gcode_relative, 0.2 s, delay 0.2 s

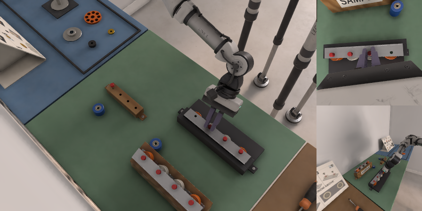R 641 244 63, 53 23 -81, 40 -92 0, 12. Base. Camera 990 577 986, -23 -45 -86, -86 51 -4

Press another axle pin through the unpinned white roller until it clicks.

G91 G1 X0.0 Y0.2 Z5.0 A0.0 B0.0 C0.0 S0.3
